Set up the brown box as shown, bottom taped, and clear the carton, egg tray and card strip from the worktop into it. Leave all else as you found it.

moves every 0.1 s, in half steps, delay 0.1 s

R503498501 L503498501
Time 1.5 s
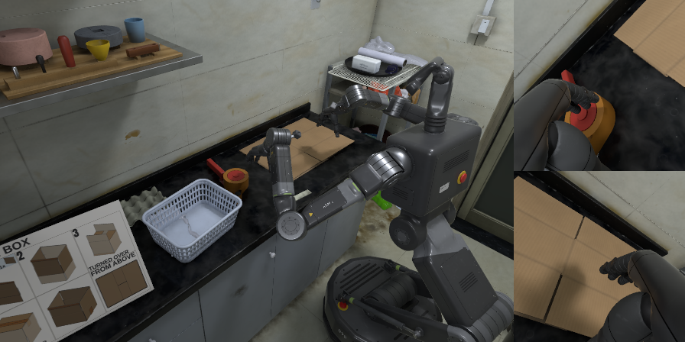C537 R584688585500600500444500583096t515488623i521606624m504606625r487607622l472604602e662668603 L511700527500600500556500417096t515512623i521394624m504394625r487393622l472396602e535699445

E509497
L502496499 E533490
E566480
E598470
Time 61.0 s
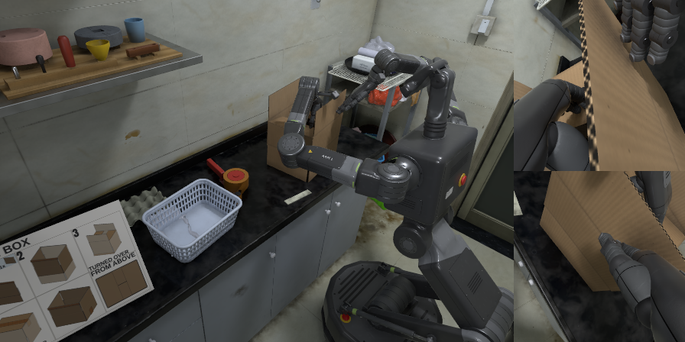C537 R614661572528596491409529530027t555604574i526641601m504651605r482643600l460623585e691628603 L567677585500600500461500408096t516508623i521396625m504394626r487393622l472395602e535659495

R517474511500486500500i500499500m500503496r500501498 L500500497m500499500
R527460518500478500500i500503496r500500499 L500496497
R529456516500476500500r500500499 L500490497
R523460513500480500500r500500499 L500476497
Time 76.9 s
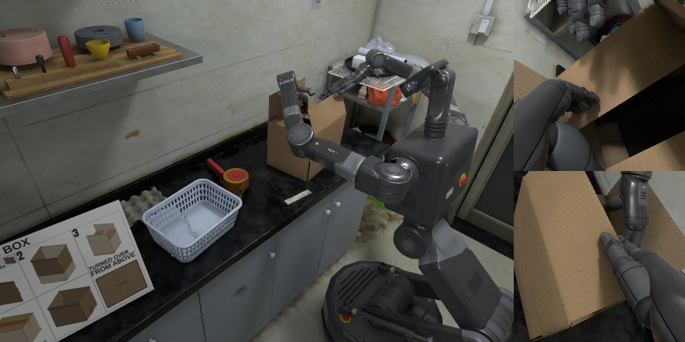C537 R600664602496600497401495491029t555605574i528645595m504653602r483642602l460623585e699644606 L552678596500600501443501418096t516508623i521395625m505394626r488393622l472395602e544656506

Rt482506497
Lm498499500
Rt482506497i502493506 Lt498500500
Rt482506497i502493506
Ri502493505
Ri502494505
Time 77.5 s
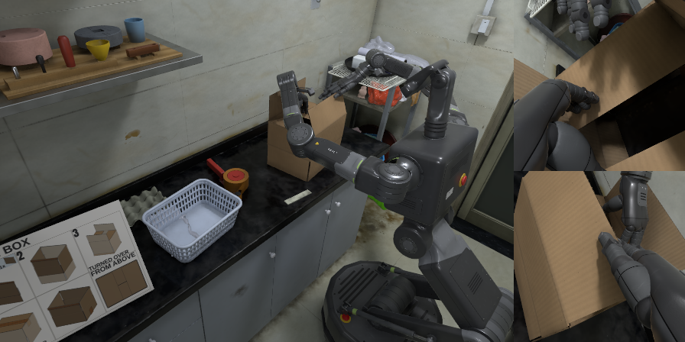C537 R600664602495600497401495491028t555604574i527642599m504653602r483642602l460623585e699644606 L552678596500600500443501418096t516508623i521395625m503394626r488393622l472395602e544656506

Ri502495504 Lt497500500m500499500
Rt484505499i502497501
Ri502497501 Lm500498499
Rt485504500i502498502
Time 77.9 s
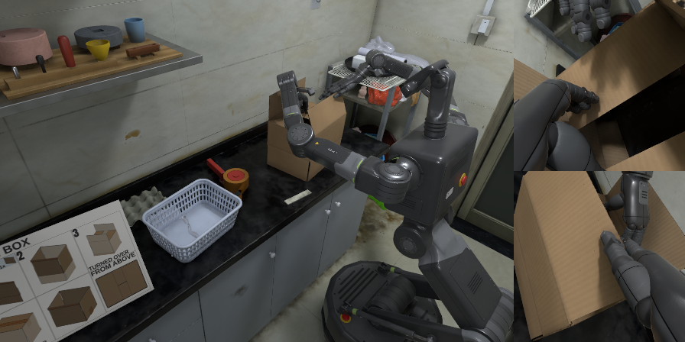C537 R601665602496600496400496491025t554606571i527640599m504653602r483642602l460623585e699644606 L552678596500600500443500418096t515508623i521395625m503395625r488393622l472395602e544656506

Rt484504500i502501500
Ri501498503 Lm501498500
Rt485503501i501499502 Lt499500500m501498500
hold
Rt487502501 Lm501498500
Rt488502502i502497504
Lm501498500
Rt487502503i502496505 Lt499500500
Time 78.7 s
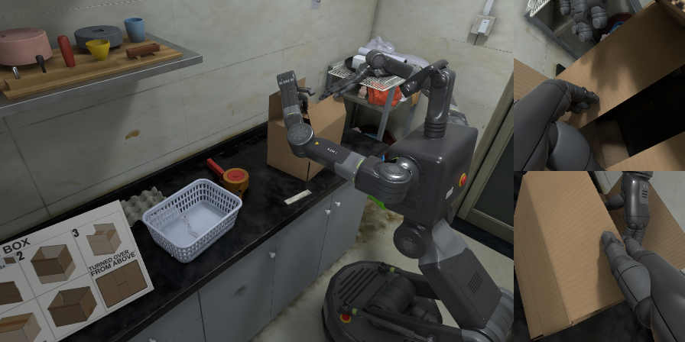C537 R601665602496600496400495492028t554605573i526643596m504653602r483642602l460623585e699644606 L552678596500600500443500418096t515508623i521395625m504393625r488393622l472395602e544655506

Rt487502503i502495506
Rt488501503
Rt488501503i502495506
Rt489501503i502495506 Lt499500500
hold
Rt488502503i502496504
Ri502497503
Rt487502503
Rt488502503
Ri502499502 Lm499499501
Ri502499501
Rt489502502i502499502 Lm499499500
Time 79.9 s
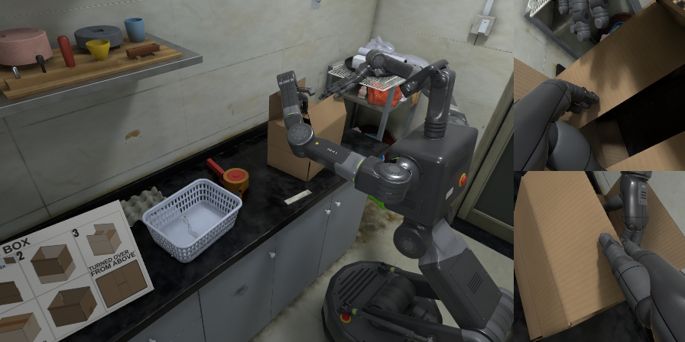C537 R600664602495600496400495492029t555604575i527643597m504653602r483642601l460623585e699644606 L552678596500600500443500418096t516508623i521395625m505393626r488393622l472395602e544655506

Ri502497503
Ri502498502
Ri502498502
Rt490502502
Lm499499500
Ri501498503
Rt490501502
Ri501497503
Rt491501502i501495505
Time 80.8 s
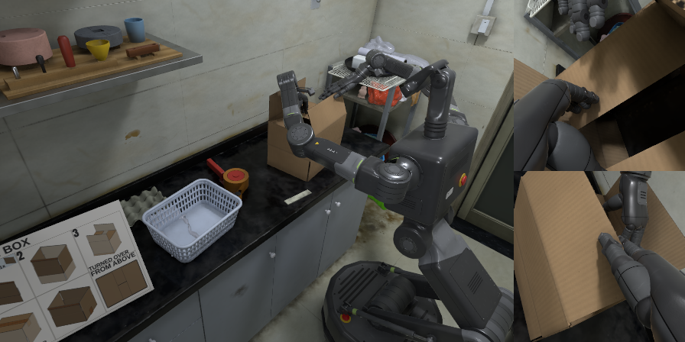C537 R600664602495600496400495492030t555604574i527645596m504653602r483642601l460623585e699644606 L552678596500600500443500418096t516508623i521395625m504393625r488393622l472395602e544655506

Rt490502502i501496504
Rt492501502
Rt491501502
Rt489502502
Rt492501502
hold
Ri501499502
hold
Rt493501502i501498502 Lm499499499
Ri501499502
Ri501498502
Ri501497503 Lt498500500
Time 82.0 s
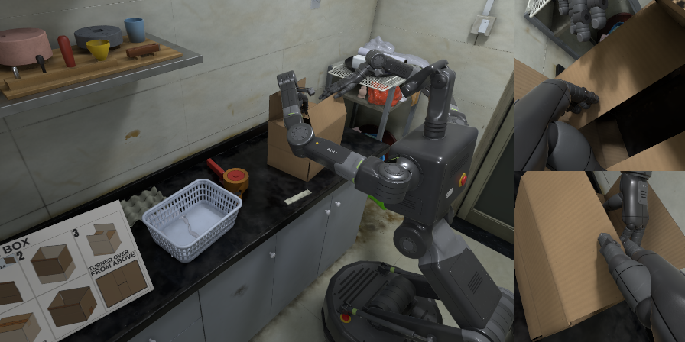C537 R601665602496600496400495492030t556603574i527644596m504653602r483642601l460623585e699644606 L552678596500600500443500418096t516508623i521395625m504393625r488393622l472395602e544655506

Ri501497504
Rt493502502i501497504
Lm500500501
Rt491502502i501497503
Rt492502501
Ri501497503
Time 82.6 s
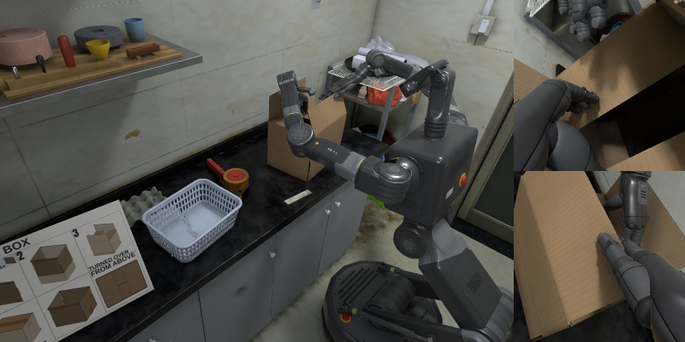C537 R601665602496600496400495492030t556604575i527644596m504653602r483642601l460623585e699644606 L552678596500600500443500418096t515508623i521395625m504394625r488393622l472395602e544656506

Rt491502502i501496504
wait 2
Rt489503501i500497504
hold
Rt488503502i501497503
Ri501498502
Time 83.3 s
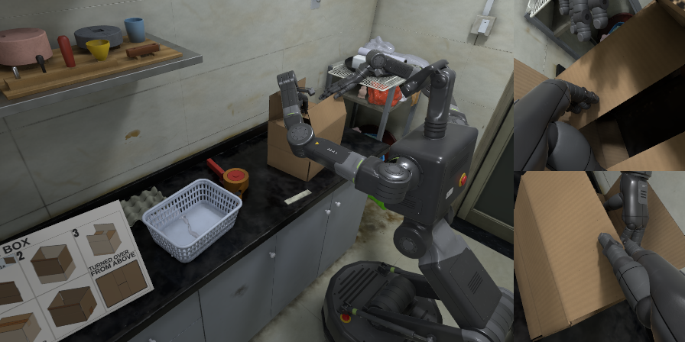C537 R601665602496600496400495492029t555604575i526643597m504653602r483642601l460623585e699644606 L552678596500600500443500418096t515508623i521395625m504394625r488393622l472395602e544656506

hold
Rt486503502i502498503 Lm501499500
Rt487503502i502498503
Rt488502502i502498503
Rt489503501
hold
Rt493502500i503498503
Rt494502500 Lt499500500
Rt494501500i502496504
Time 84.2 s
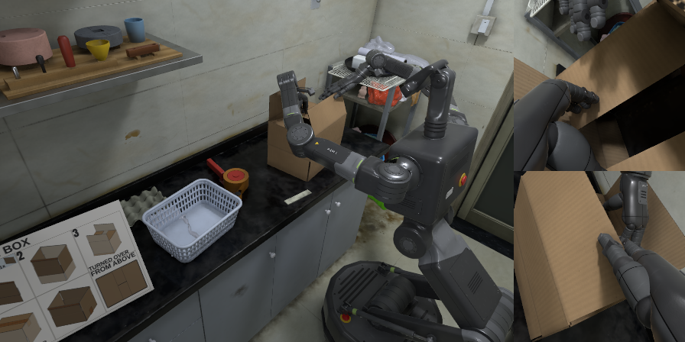C537 R601665602496600496400495492031t556604575i527646594m504653602r483642601l460623585e699644606 L552678596500600500443500418096t516508623i521395625m505393625r488393622l472395602e544656506

Rt492502500 Lm499500500
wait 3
Ri501497503
hold
Ri501497504
Rt491502502i501497504
Ri501497504
Ri501498503
Rt492502501
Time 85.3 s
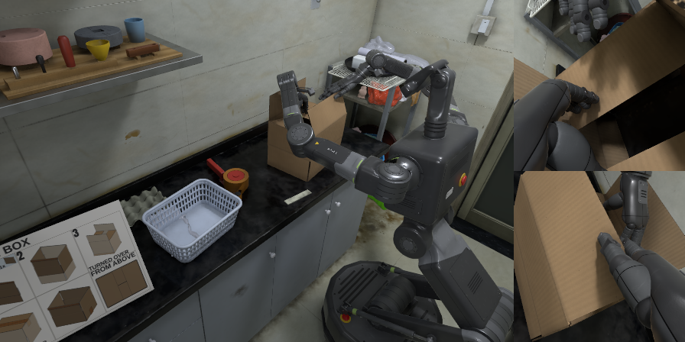C537 R601665602496600496400495492031t556603575i527645595m504653602r483643601l460623585e699644606 L552678596500600500443500418096t516508623i521395625m504394625r488393622l472395602e544656506

Ri501498503
Ri501496504
Rt491503501i501495505r500500499
Ri501496504
Rr500500499
R503510497r500504495
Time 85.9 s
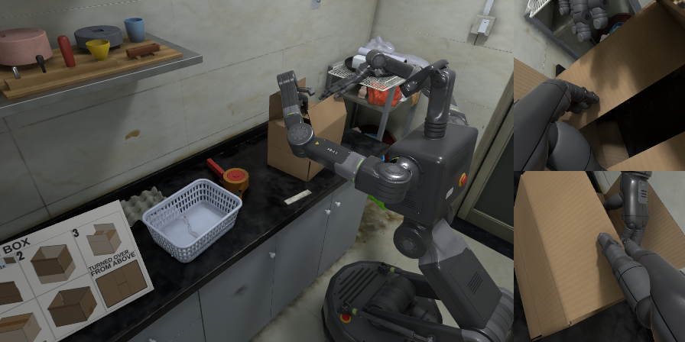C537 R601665602496600496400495492029t556604574i527643597m504653602r483640604l460623585e699644606 L552678596500600500443500418096t516508623i521395625m504394625r488393622l472395602e544656506

R507498496496500504500t489503501
R511484491489500517500i501498502
R514472488488500527500
R515464487487500532500t492502500
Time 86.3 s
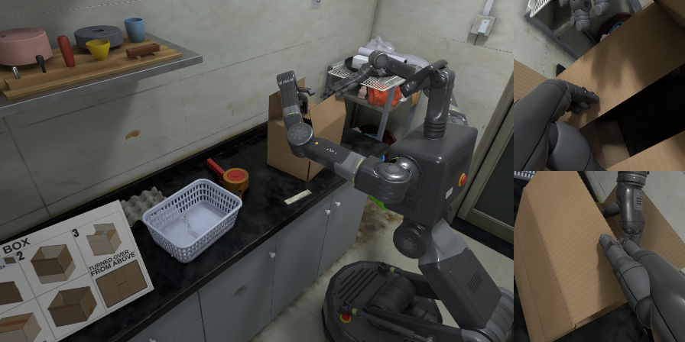C537 R602662601484598490402483492027t550605576i528641599m504653602r483641602l460623585e705647606 L552678597500600500443500418096t515508623i521395625m503394625r488393622l472395602e544655506

R517470485493498531500t497501499i499502498
R517480485501496528500t504499499
R518488487509496528500i499502498 Lt501500500
R518496487516494529500t505499499
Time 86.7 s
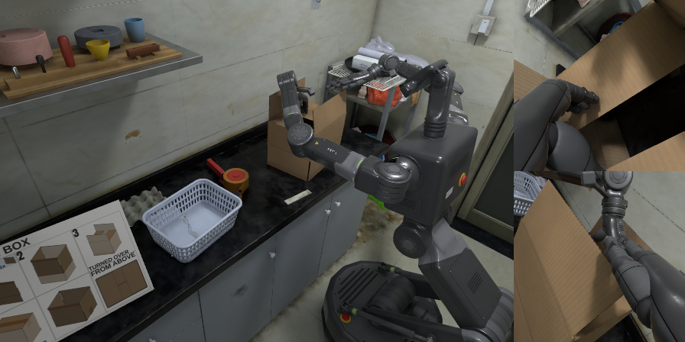C537 R605657599463592489408462489028t550605575i527643597m504653602r483641602l460623585e716651603 L552678596500600500443500418096t515508623i521395625m503394625r488393622l472395602e544656506

R521502487521494528500t505499500 Lm501499500
R521506487522494526500t504499500
R518512487522496526500t503499500
R517516485521496528500
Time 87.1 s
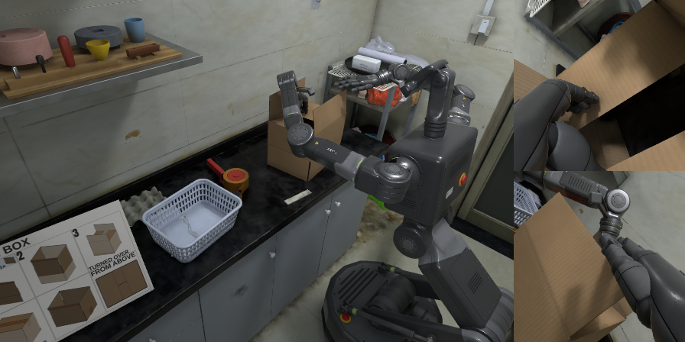C537 R608658597445583502419446478029t555604574i527643597m504653602r483641602l460623585e727655597 L552678596500600500443500418096t515508623i521395625m504394625r488393622l472395602e544656506

R517522485521496528500
R515528487521498528500
R512528487521500525500
R511524486519500523500 Lt501500500
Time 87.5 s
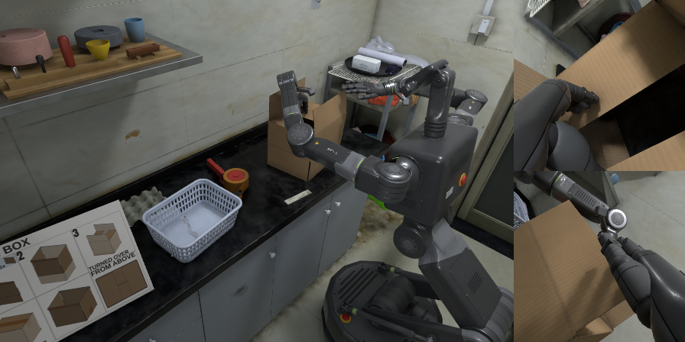C537 R611663595429569513431435468029t556604574i527643597m504653602r483641602l460623585e737657590 L552678596500600500443500418096t515508623i521395625m504394625r488393622l472395602e544656506

R508518488515500519500
R504510496
R501502499504500501500
hold
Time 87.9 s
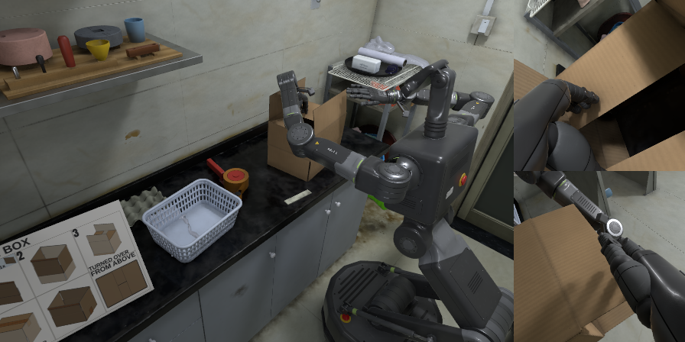C537 R612666594423561518437432463029t556604574i527643597m504653602r483641602l460623585e741657587 L552678596500600500443500418096t516508623i521395625m504393625r488393622l472395602e544656506

R498498496
R498498496500500500500
hold
hold
hold
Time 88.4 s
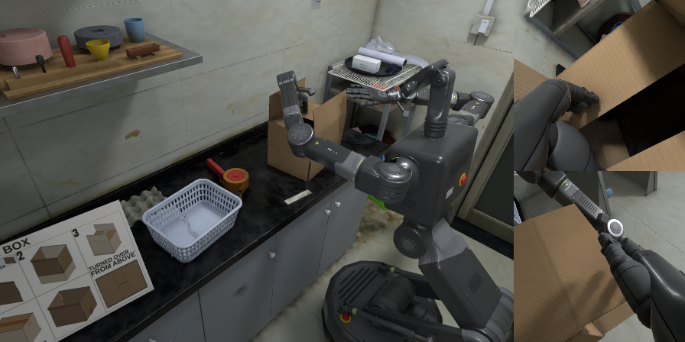C537 R612666594423562518437432463029t556604574i527643597m504653602r483641602l460623585e741657587 L552678596500600500443500418096t516508623i521395625m504394626r488393622l472395602e544656506

hold
hold
Lm500500501
Lm499500500
Lm499500500
hold
hold
hold
hold
Lm501500500
Lm501500500
hold
Lt499500500m499500500
Lm499500500
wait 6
Lm500500501
hold
hold
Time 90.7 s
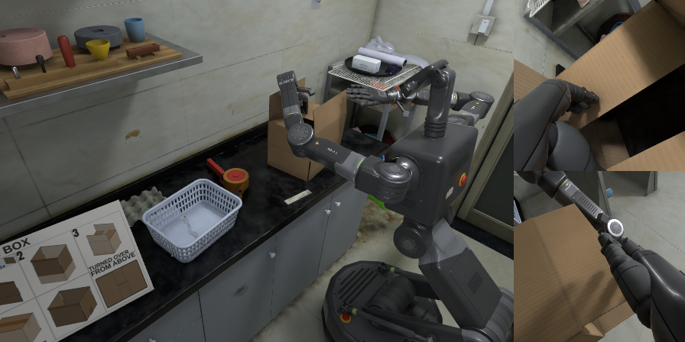C537 R612666594423562518437432463029t556604574i527643597m504653602r483641602l460623585e740657587 L552678596500600500443500418096t516508623i521395625m504394626r488393622l472395602e544656506

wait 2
Lm500500499
Lt501500500
Lt501500500
Lt500499500
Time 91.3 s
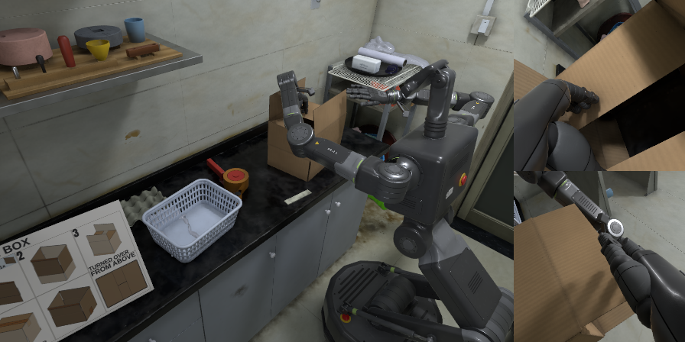C537 R612666594423562518437432463029t556604574i527643597m504653602r483641602l460623585e740657587 L552678596500600500443500418096t516508623i521395625m504394625r488393622l472395602e544656506

Lt500499500
Lt500499500
Lt500499500m500500501
Lt500499500
Lt499500500
Lt499500500
Lt499500500
Lt500499500
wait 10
Lm500500499
hold
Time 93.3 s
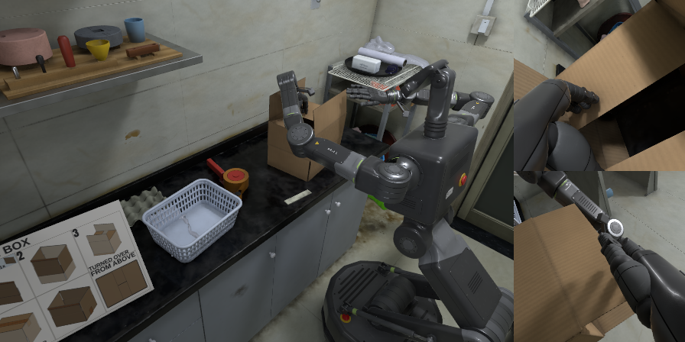C537 R612666594423562518437432463029t556604574i527643597m504653602r483641602l460623585e740657587 L552678596500600500443500418096t516508623i521395625m504393625r488393622l472395602e544656506

hold
hold
Lm500500501
hold
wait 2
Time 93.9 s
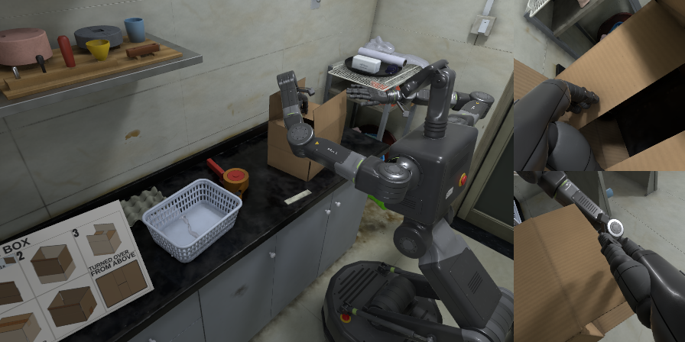C537 R612666594423562518437432463029t556604574i527643597m504653602r483641602l460623585e740657587 L552678596500600500443500418096t516508623i521395625m504393625r488393622l472395602e544656506

R474498522500498500500
R446500546497496500500
R441504549496498499500
R453508538496500496500e449506534 Lm500501500
